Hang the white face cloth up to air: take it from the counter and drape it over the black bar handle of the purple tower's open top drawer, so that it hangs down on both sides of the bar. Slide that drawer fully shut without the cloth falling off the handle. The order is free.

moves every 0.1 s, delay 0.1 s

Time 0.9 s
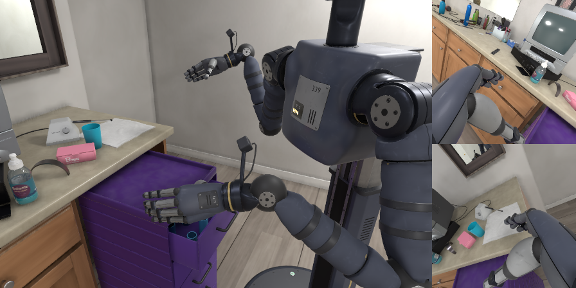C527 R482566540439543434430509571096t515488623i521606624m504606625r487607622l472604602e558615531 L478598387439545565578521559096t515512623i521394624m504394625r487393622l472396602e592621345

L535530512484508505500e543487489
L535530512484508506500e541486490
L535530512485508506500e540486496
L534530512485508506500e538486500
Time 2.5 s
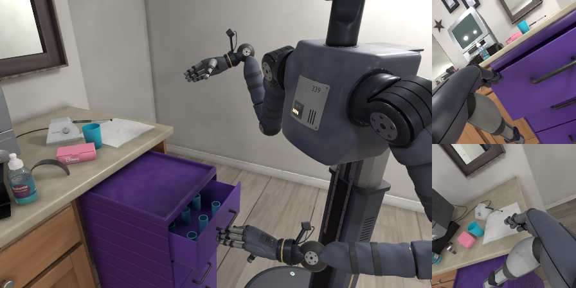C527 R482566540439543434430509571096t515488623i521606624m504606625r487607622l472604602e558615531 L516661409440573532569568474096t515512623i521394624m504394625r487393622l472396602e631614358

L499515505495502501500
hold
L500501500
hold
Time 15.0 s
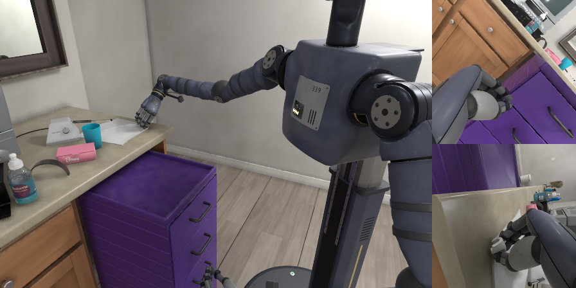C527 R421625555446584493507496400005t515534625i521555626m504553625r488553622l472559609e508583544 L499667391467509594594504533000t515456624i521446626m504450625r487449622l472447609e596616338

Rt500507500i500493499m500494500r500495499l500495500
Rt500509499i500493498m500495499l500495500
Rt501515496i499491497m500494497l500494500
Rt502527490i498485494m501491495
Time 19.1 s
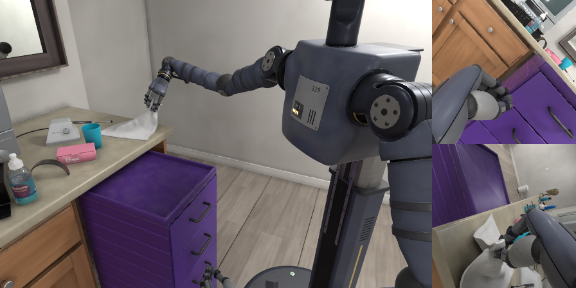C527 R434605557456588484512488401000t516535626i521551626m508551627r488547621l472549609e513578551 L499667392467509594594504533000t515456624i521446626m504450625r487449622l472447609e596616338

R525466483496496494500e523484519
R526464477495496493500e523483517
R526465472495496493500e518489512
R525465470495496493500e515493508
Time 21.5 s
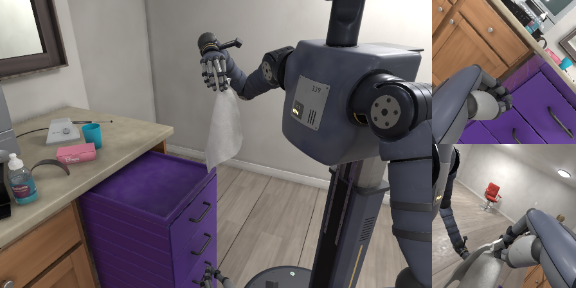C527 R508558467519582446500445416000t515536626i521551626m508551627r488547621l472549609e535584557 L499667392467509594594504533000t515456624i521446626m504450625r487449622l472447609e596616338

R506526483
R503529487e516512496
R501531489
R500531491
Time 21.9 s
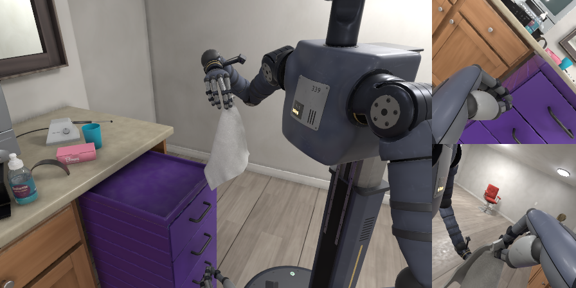C527 R511571460520581444498444417000t515536626i521551626m508551627r488547621l472549609e541590555 L499667392467509594594504533000t515456624i521446626m504450625r487449622l472447609e596616338

R500530492
R500525493
R500518495
R500510498
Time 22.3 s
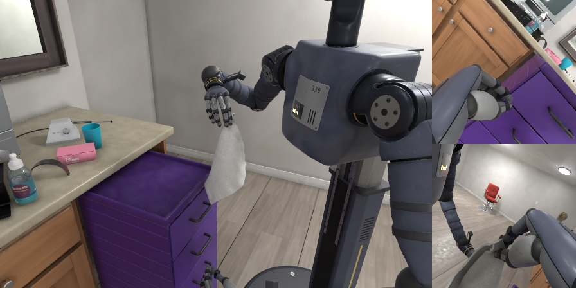C527 R511583456520580444498443418000t515536626i521551626m508551627r488547621l472549609e547595552 L499667392467509594594504533000t515456624i521446626m504450625r487449622l472447609e596616338

hold
hold
hold
hold
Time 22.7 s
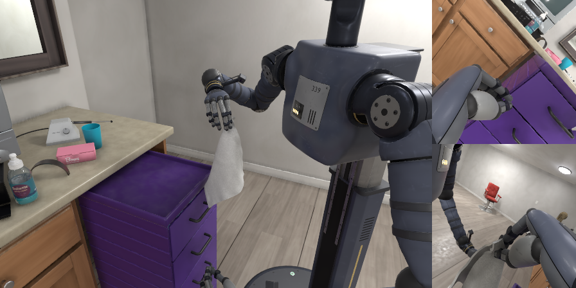C527 R511584456520581444498444418000t515536626i521551626m508551627r488547621l472549609e548596552 L499667392467509594594504533000t515456624i521446626m504450625r487449622l472447609e596616338

hold
hold
hold
hold
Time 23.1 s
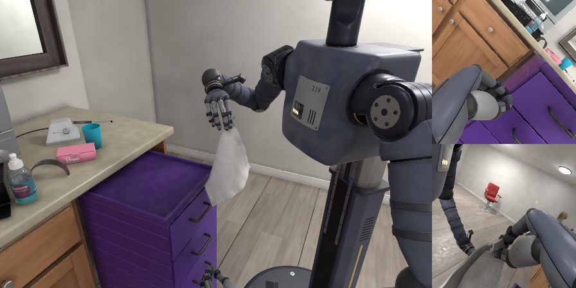C527 R511584456520581444498444417000t515536626i521551626m508551627r488547621l472549609e548596552 L499667392467509594594504533000t515456624i521446626m504450625r487449622l472447609e596616338

hold
hold
hold
hold
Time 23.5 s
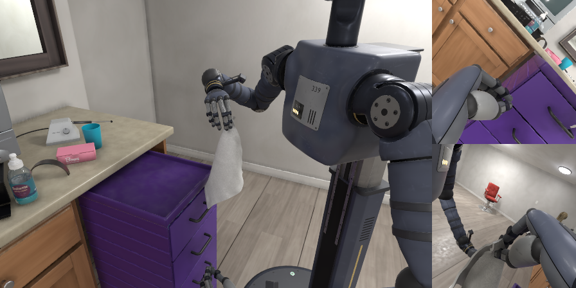C527 R511584456520581444498444417000t515536626i521551626m508551627r488547621l472549609e548596552 L499667392467509594594504533000t515456624i521446626m504450625r487449622l472447609e596616338

hold
hold
hold
hold
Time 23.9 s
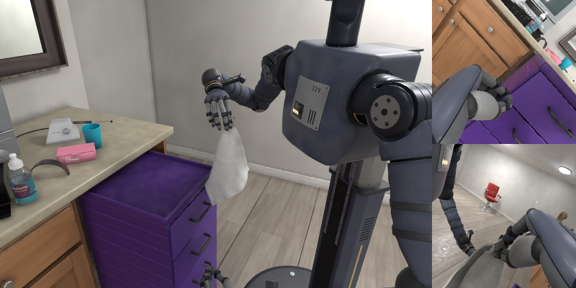C527 R511584456520581444498444417000t515536626i521551626m508551627r488547621l472549609e548596552 L499667392467509594594504533000t515456624i521446626m504450625r487449622l472447609e596616338

hold
hold
hold
hold
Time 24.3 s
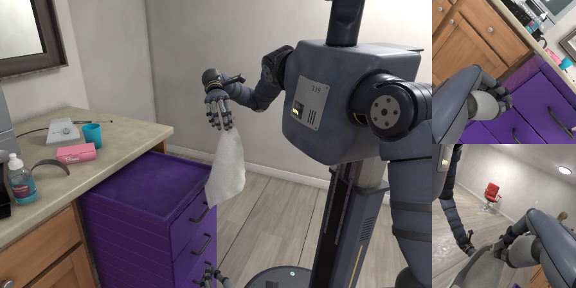C527 R511584456520581444498444417000t515536626i521551626m508551627r488547621l472549609e548596552 L499667392467509594594504533000t515456624i521446626m504450625r487449622l472447609e596616338

hold
hold
hold
hold
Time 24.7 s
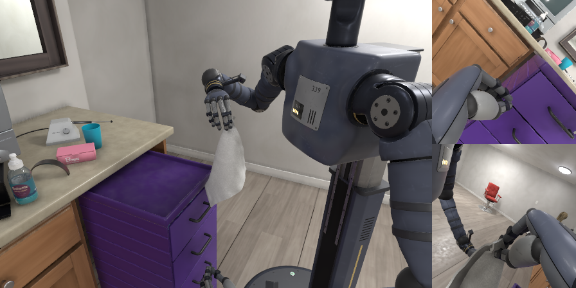C527 R511584456520581444498444417000t515536626i521551626m508551627r488547621l472549609e548596552 L499667392467509594594504533000t515456624i521446626m504450625r487449622l472447609e596616338

hold
hold
hold
hold
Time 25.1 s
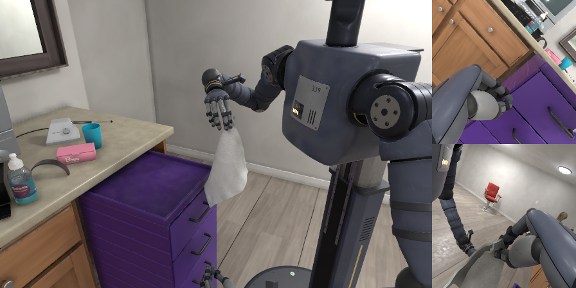C527 R511584456520581444498444417000t515536626i521551626m508551627r488547621l472549609e548596552 L499667392467509594594504533000t515456624i521446626m504450625r487449622l472447609e596616338

hold
hold
hold
hold
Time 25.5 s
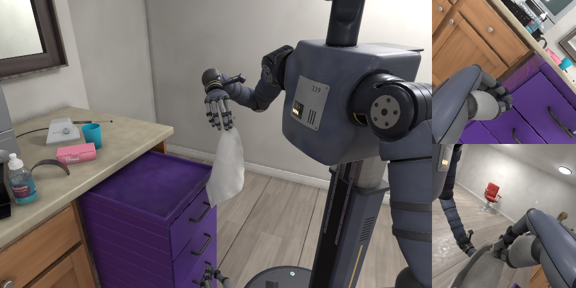C527 R511584456520581444498444417000t515536626i521551626m508551627r488547621l472549609e548596552 L499667392467509594594504533000t515456624i521446626m504450625r487449622l472447609e596616338

hold
hold
hold
hold
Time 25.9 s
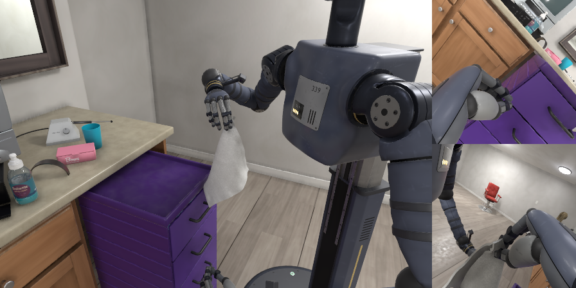C527 R511584456520581444498444417000t515536626i521551626m508551627r488547621l472549609e548596552 L499667392467509594594504533000t515456624i521446626m504450625r487449622l472447609e596616338

R490500503500503500500
R480500506500505500500
R476499507500506500500
R476500507500507500500
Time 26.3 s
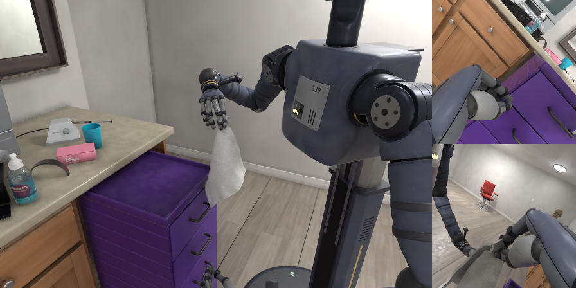C527 R505584458517581443494443418000t515536625i521551626m508551627r488547621l472549609e547596552 L499667392467509594594504533000t515456624i521446626m504450625r487449622l472447609e596616338

R477502506500507500500e495496501
R479504504500505500500e495496502
R487512501500503500500
R495521498
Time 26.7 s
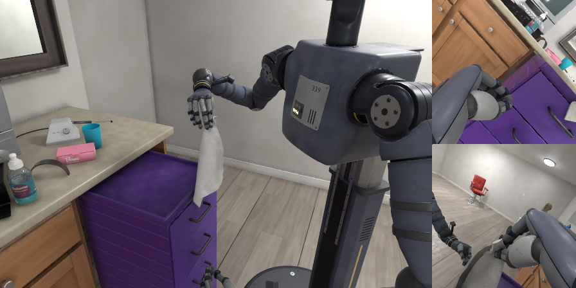C527 R495586460512581442487444419000t515536625i521551626m508551627r488547621l472549609e545595552 L499667392467509594594504533000t515456624i521446626m504450625r487449622l472447609e596616338

R500525498
R502525499
R502526499
R501526499
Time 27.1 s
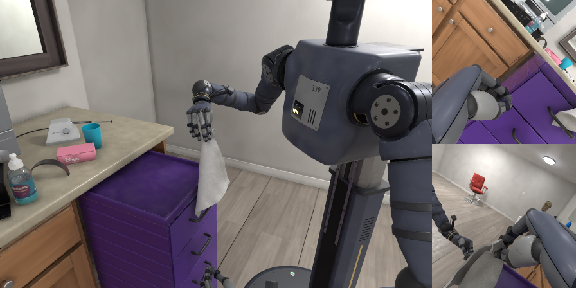C527 R495597459512581442486443419000t515536625i521551626m508551627r488547621l472549609e549598550 L499667392467509594594504533000t515456624i521446626m504450625r487449622l472447609e596616338

R501525499
R502524499
R502522500
R501518500
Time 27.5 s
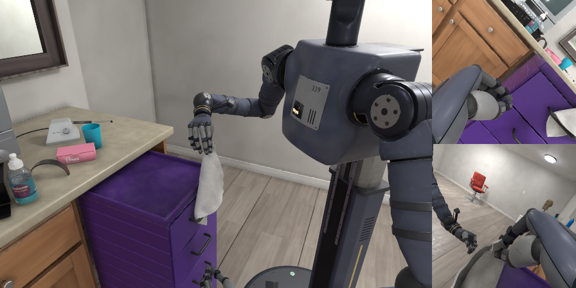C527 R496608459512581442486443419000t515536625i521551626m508551627r488547621l472549609e554601547 L499667392467509594594504533000t515456624i521446626m504450625r487449622l472447609e596616338

R500511500
hold
hold
hold
